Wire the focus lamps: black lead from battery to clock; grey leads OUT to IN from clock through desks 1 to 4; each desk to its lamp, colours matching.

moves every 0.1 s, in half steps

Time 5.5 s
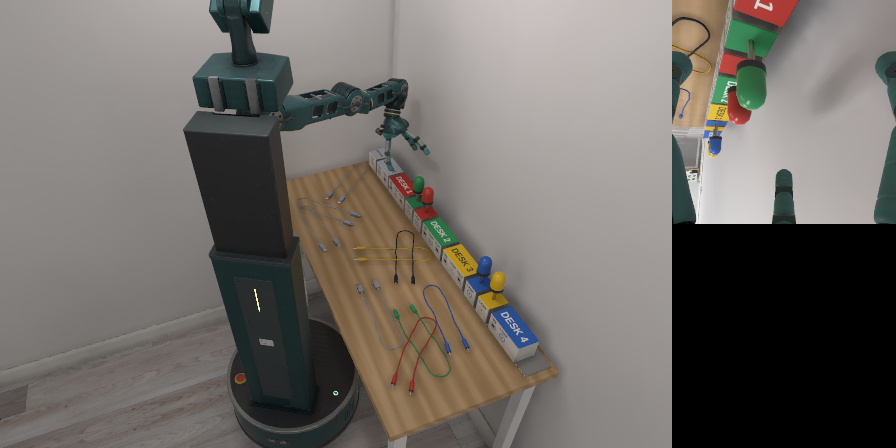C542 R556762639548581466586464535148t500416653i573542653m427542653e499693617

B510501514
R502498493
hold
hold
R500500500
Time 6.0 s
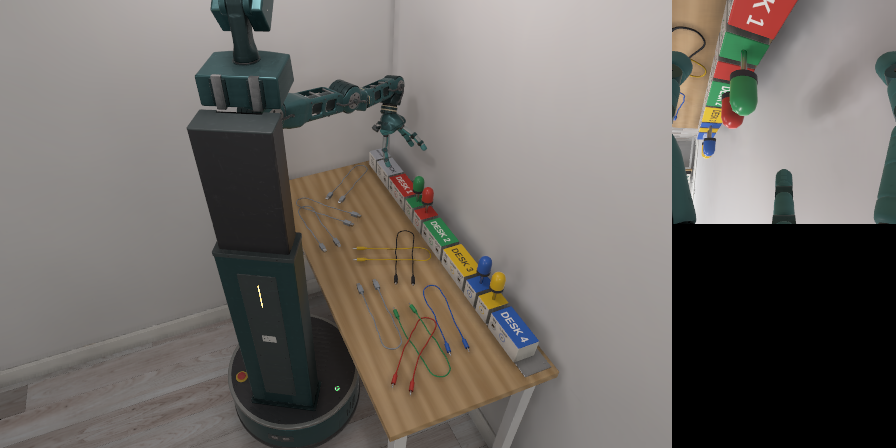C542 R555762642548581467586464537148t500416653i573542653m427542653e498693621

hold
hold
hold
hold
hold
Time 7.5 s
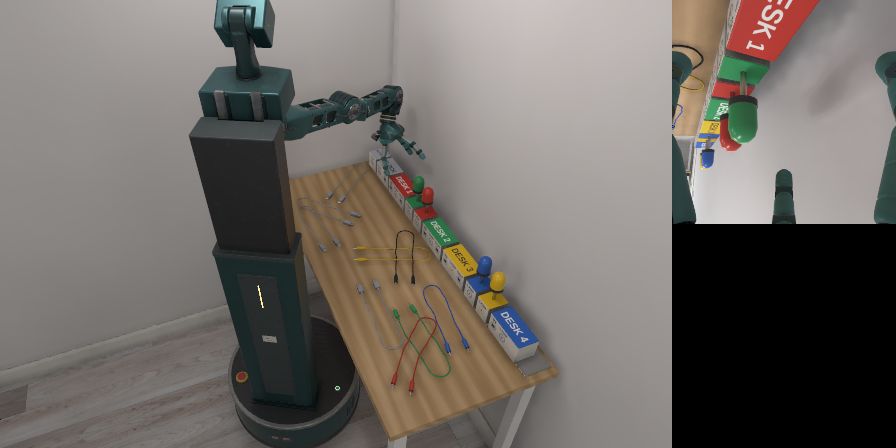C542 R554772643549581468585464537148t500416653i573542653m427542653e498703621

R500502500
Rt500502500i499499500m501499500
R500502500501506496500t500507500i494497500m506497500
R499500498501514491500t500512500i490494500m510494500e495518497
R501502496503524484500t500511500i490494500m510494500
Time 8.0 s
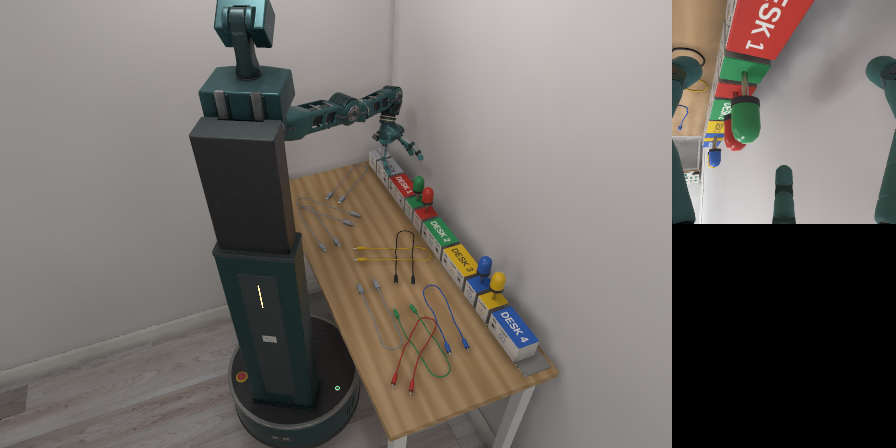C542 R554772643549580466586461533138t500423653i567539653m433539653e498704621

R500504494503532478500t500508500i491495500m509495500
R499502490506542473500t500505500i491495500m509495500
R498502488508548468500t500504500i491495500m509495500
R498502482510550465500t500505500i491495500m509495500
R495500477512550465500t500507500i491495500m509495500
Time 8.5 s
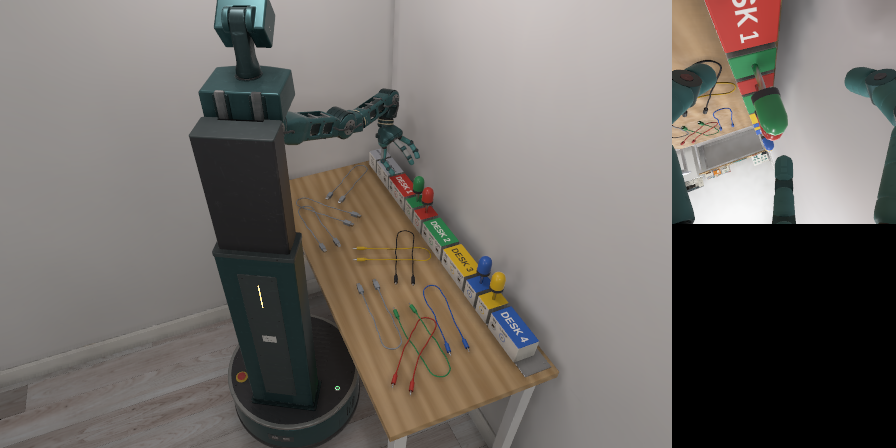C542 R554772639553568449577436494107t500434653i552530653m448530653e494716618

R493498471514550464500t500508500i490495500m510494500
R491498465515550463500t500508500i490494500m510494500
R488496458515550463500t500508500i490494499m510494499
R486496450518552465500t500508500i490494494m510494494
R484496444519552467500t500508500i489494489m511494489
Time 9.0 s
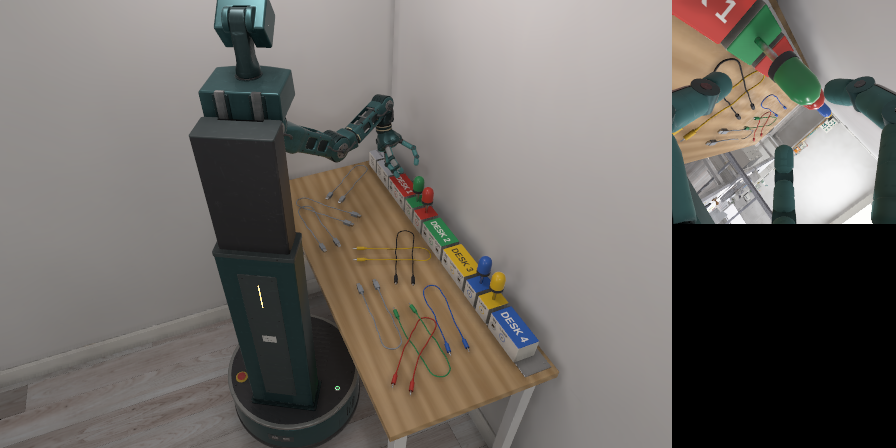C542 R552771629548561437546421458079t500446653i539522651m462522651e488733610

R483498436521550466500t500509499i489494485m511494485
R485500429521550468500t500511495i490494489m510494489
R487504420524550469500t500512491i491495494m509495494
R491510415524550471500t500511488i491495498m509495498
R493516408523550474500t500512488i495497499m505497499
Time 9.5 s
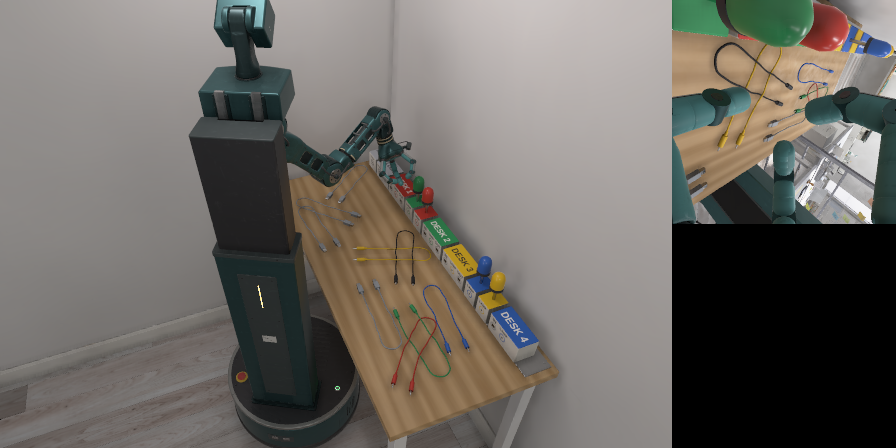C542 R547773607533564431493429430041t500464642i522513637m478512637e482747596

R496522403523552474500t500510492i495497500m505497500
R499530399523550474500t500508496
R503538398524550476500t500506499
R505544398522550476500t500505500
R505550398518550477500t500505500
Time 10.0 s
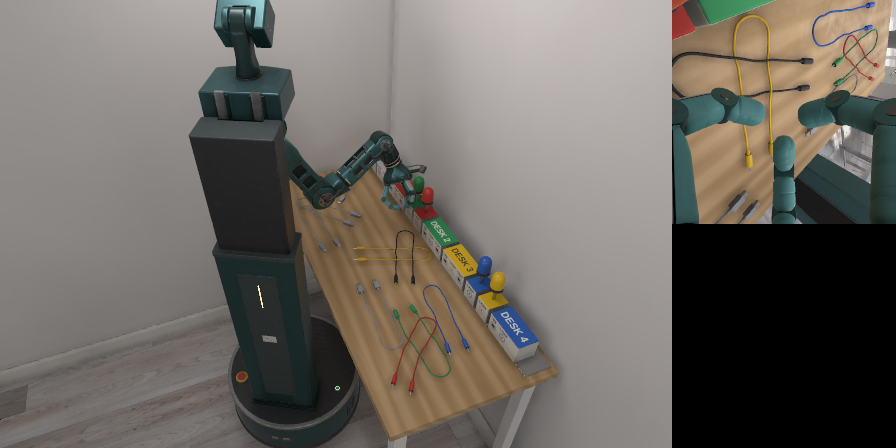C542 R547782581516574434446451432027t500476637i518510637m482510637e476757579

R506554395517548480500t500502499i498499499m502499499
R508558394515550482500t500504498i494497497m506497497
R507560399512550486500t500499500i499500500m501500500
R508560409509544489500t500503499i497498498m503498498
R508556420507538489500t500501501i503502501m497502501
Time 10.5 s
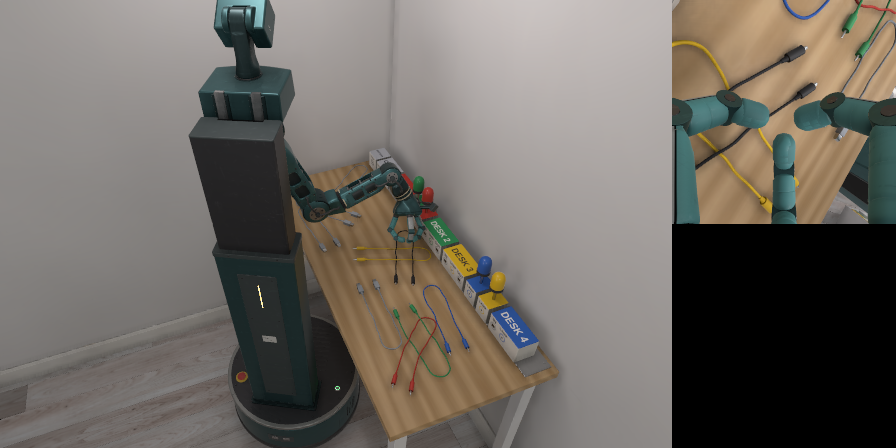C542 R548796557500580439418466455021t500478636i515509635m485509635e472761568

R505544437506530492500
R502532453504522494500
R502518474503512497500
R501508491501506497500
hold
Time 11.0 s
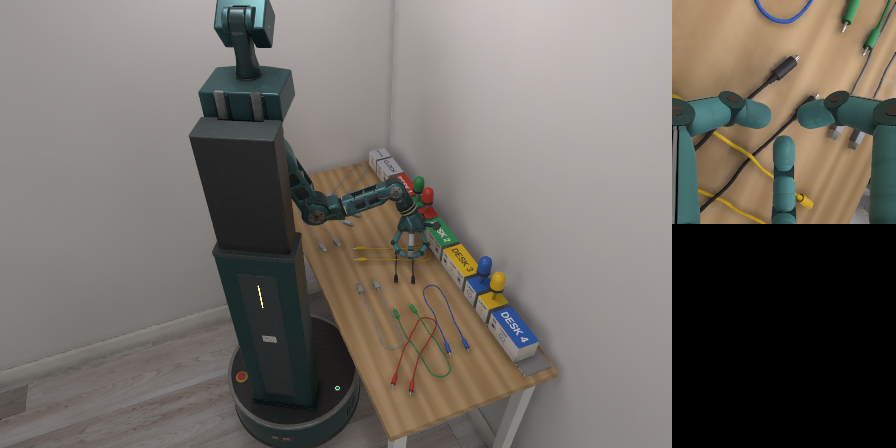C542 R549804547493582443409472470024t500480636i518510636m482510636e472761564

hold
R504506486498498501500
R505516471496498501500
R507528464494498502500
R507534468494496500500
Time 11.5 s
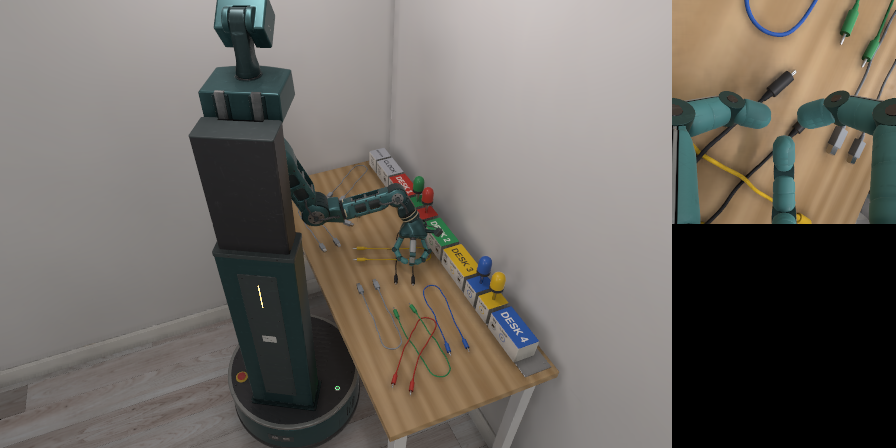C542 R550808541493580441410470469024t500480636i518510636m482510636e473761563

R506532479
R501526489
R501518497
R500514500
hold
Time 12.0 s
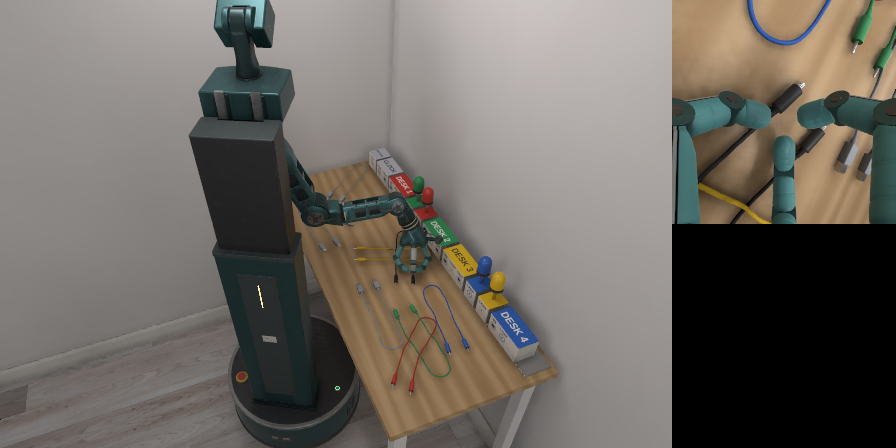C542 R551814539494580440410470469024t500480636i518510636m482510636e473761562

R500502500
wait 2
R499502498
R500504494
R501506491
R503506491
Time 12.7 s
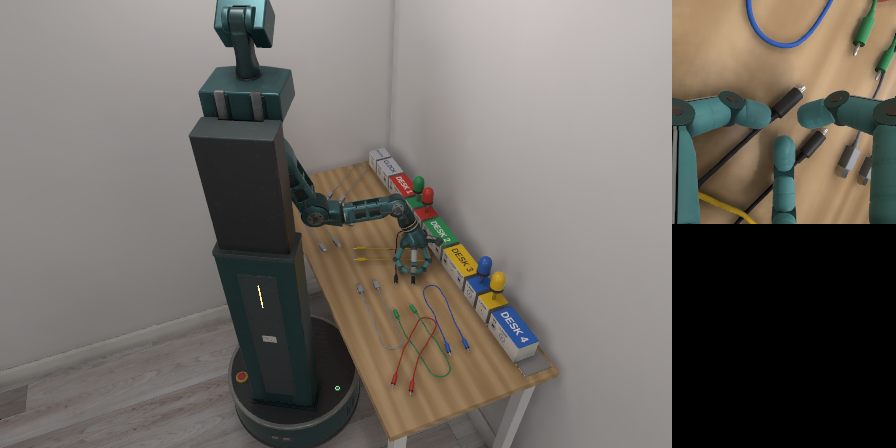C542 R551815538494580440410470469024t500480636i518510636m482510636e473761562

R503508491
R501508491
R501508496
R501508497
R500508500
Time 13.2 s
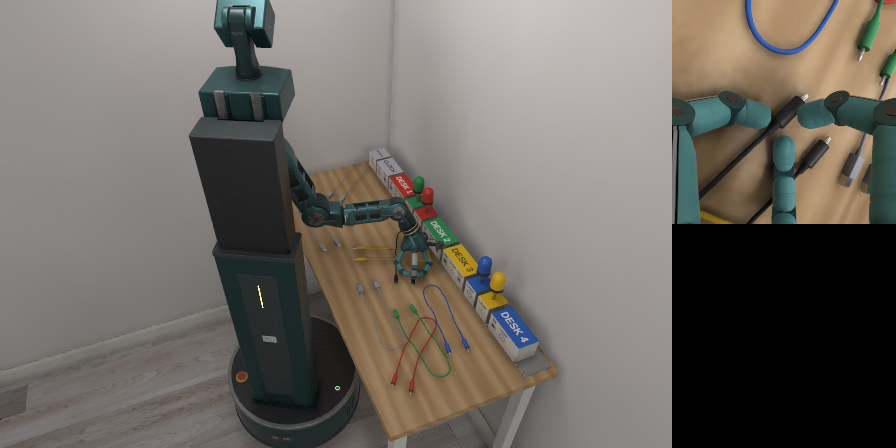C542 R552817536494580440410470469024t500480636i518510636m482510636e473761562

R500506500
R500500500m500500501
hold
hold
hold
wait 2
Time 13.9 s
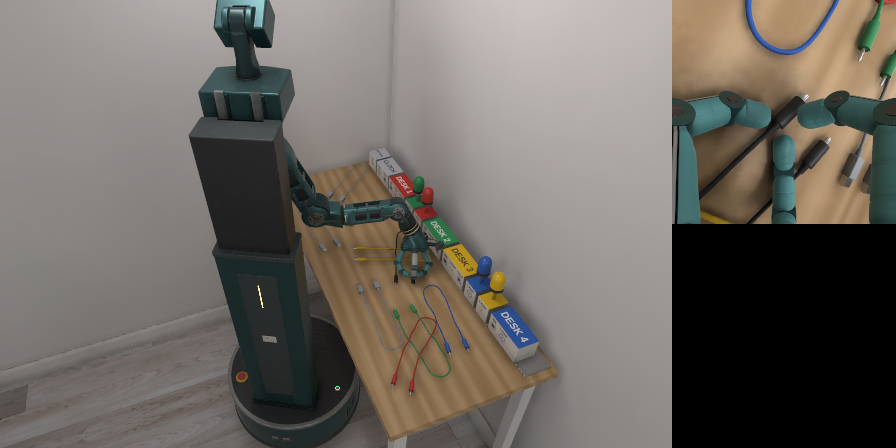C542 R552817536494580440410470469024t500480636i518510636m483510637e473761562

R500502500
R500504500500502500500t500503500i498499500m502499500
Rt500505500i496498500m504497500
R500504500
Rt500504500i496498500m504498500
Rt500504500i496498500m504498500
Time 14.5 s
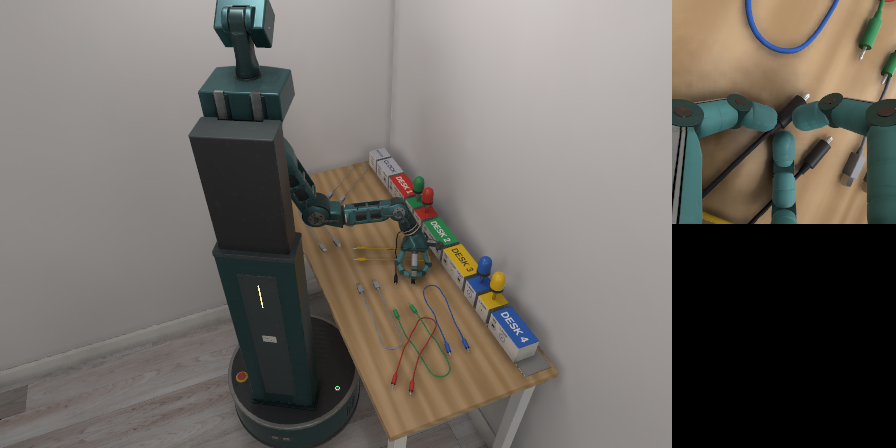C542 R551817537494580440410470469014t500485636i514508636m487508636e474761562

Ri496498500m504498500
Rt500504500i496498500m504498500
R500502500t500504500i496498500m504498500
Rt500502500i496498500m502499500
Rt500504496i495497496m506496495
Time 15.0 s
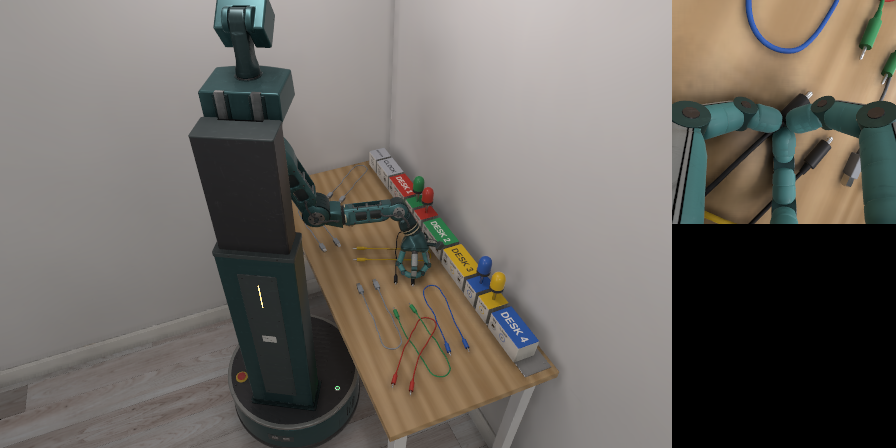C542 R552817537494580440410470469006t500489637i510506636m490506638e474761562

Rt500512490i485492487m517490484
Rt500511490i487492488m516491485
Rt500512491i489494491m516491486
Ri489494492
Rt500512491i489494491m517490485
